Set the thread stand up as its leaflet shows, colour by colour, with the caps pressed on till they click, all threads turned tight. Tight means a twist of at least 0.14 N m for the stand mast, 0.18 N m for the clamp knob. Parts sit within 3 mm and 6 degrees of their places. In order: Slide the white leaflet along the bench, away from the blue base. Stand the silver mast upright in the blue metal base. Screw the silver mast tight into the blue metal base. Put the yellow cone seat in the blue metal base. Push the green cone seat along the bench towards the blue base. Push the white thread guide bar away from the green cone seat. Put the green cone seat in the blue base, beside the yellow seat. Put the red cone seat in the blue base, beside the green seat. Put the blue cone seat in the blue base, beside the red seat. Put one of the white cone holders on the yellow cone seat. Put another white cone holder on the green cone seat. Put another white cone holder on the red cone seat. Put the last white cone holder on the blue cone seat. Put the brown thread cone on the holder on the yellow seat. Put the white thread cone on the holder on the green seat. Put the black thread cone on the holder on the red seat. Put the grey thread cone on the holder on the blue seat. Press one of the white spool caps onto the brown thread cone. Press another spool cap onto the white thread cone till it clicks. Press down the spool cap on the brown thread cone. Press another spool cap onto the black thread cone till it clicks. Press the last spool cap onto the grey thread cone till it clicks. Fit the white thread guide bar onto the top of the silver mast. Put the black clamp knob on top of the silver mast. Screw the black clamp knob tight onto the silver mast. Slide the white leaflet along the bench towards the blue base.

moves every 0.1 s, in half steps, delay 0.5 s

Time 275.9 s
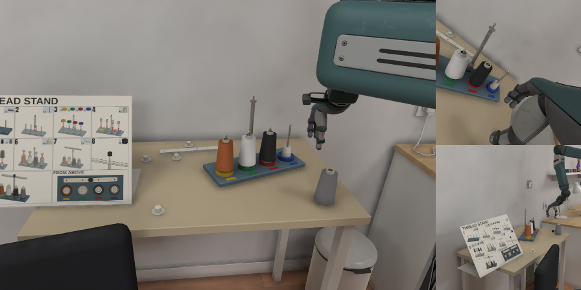C526 R576590438499600500511500599058t515510624i524583625m506583625e580453434

hold
hold
R502500501
hold
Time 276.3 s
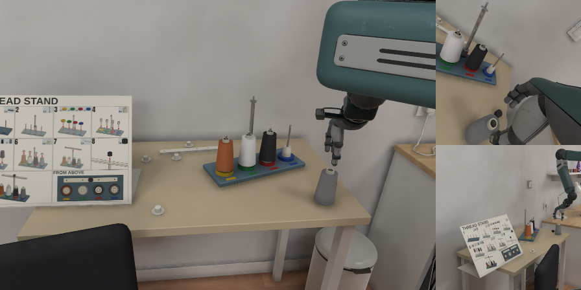C526 R582597430500600500519500598058t515510624i524583625m506583625e587463435

hold
hold
R498520501
R498540501
R499552502
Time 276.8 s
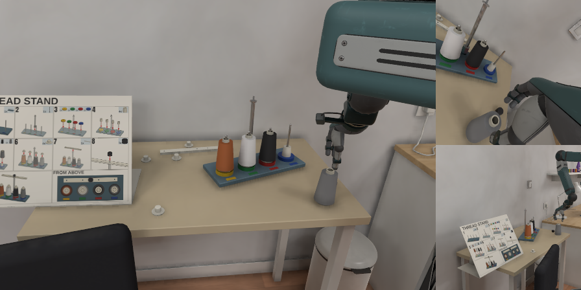C526 R582598429500600500519500598058t515510624i524583625m506583625e587464435

R499550502t500506500i500495500m500495500
R500542500
R500530500i500495500m500495500
R500516500t500501500i500499500m500499500
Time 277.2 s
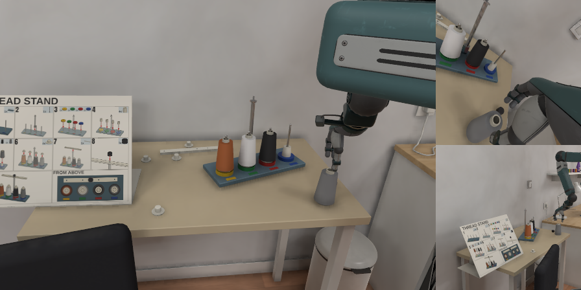C526 R582602429500600500519500598058t515510624i524583625m506583625e587468436

Rt500505500i500498500m500498500
Rt500501500i500499500m500499500
Rt500505500i500497500m500497500
Rt500509499i500494500m500494499
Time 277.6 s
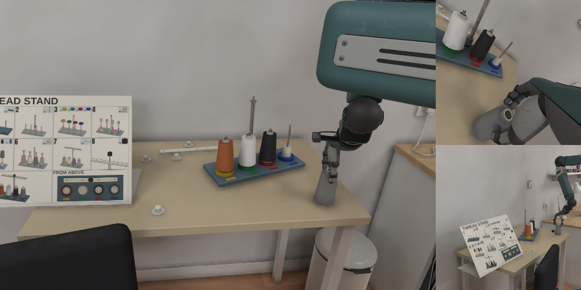C526 R582610430500600500519500598048t515515624i524579625m506578625e587477436

Rt501510499m500494499
Rt501509498i500494499m500494498
Rt500509499m500493499
Ri499494499
Rt500510498i499495499
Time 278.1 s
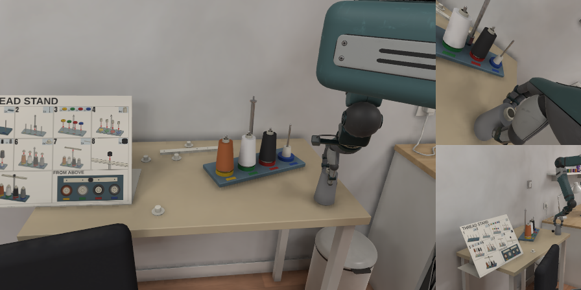C526 R582611430500600500519500598042t515519624i524576625m506576625e587477436

Rm500495499
hold
R500496500
R499482502
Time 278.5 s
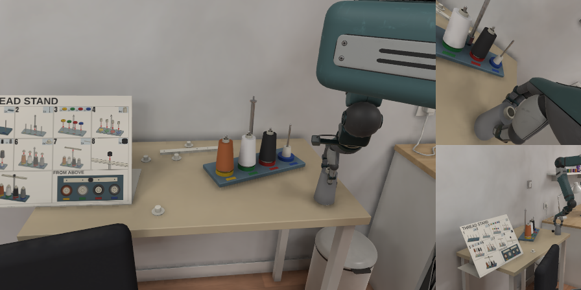C526 R582611430500600500519500598038t515521624i524573625m506573625e587477436

R497462510500498500500
R492444529500496500500
R485432550500492500500
R479432571500490500500
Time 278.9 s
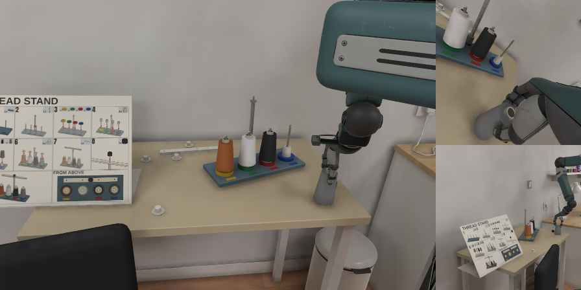C526 R582611430500600500519500598038t515521624i524573625m506573625e587477436

R474434582500488500500
R473438586500488500500
R472438588500490500500
R472438588502492501500
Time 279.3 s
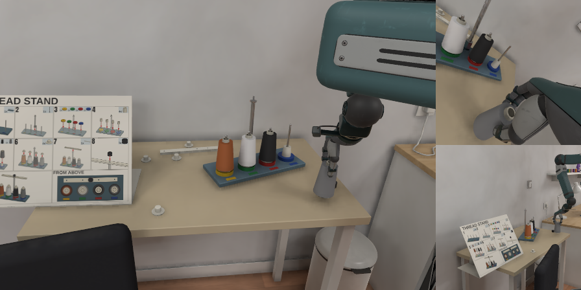C526 R581603434500600500517500599038t515521624i524573625m506573625e585465436

R472438588502492501500
R473438586500492500500
R473438586500492500500
R474442582500494500500
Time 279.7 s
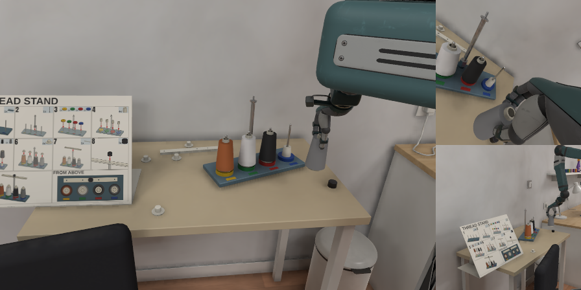C526 R576590450500600499509501600038t515521624i524573625m506573625e578448432

R476450574502494501500
R480468561
R483486549500496500500
R488508532
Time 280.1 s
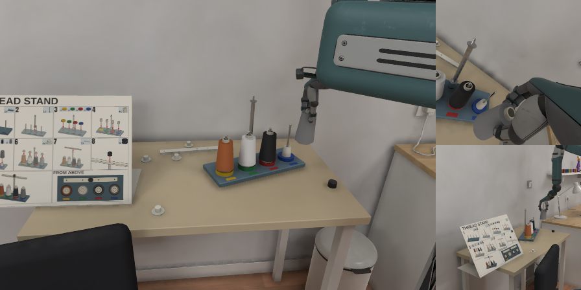C526 R571577468500600500503500600038t515521624i524573625m506573625e573436427

R493522517
R496518505502500501500
hold
R500500500
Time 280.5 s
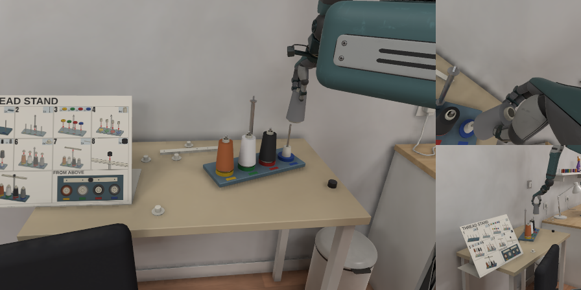C526 R566568482500600500500500600038t515521624i524573625m506573625e570433426

hold
hold
hold
R501506498501496496500
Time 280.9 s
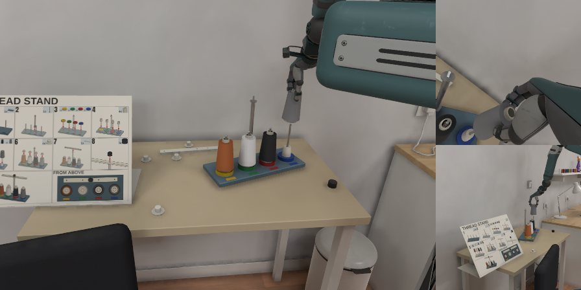C526 R565572485500600500499500600038t515521624i524573625m506573625e570436427

R501512496500492494500
R501518496500492494500
R501522498
R500532500
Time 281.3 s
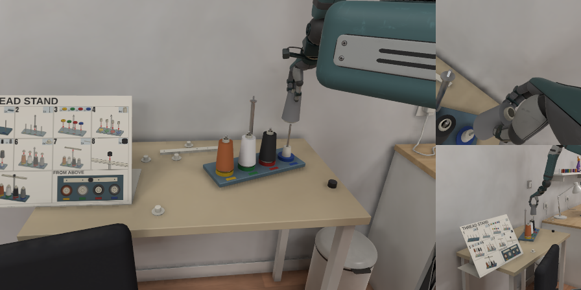C526 R565572485500600500499500600038t515521624i524573625m506573625e570436428

R500544500
R500558500
R499570498
R498574499
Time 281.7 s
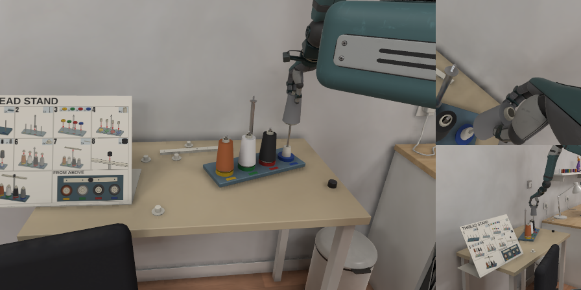C526 R566575485503600500494500600038t515521624i524573625m506573625e570439429

R500574500
R500564500
R501554498
R500538500
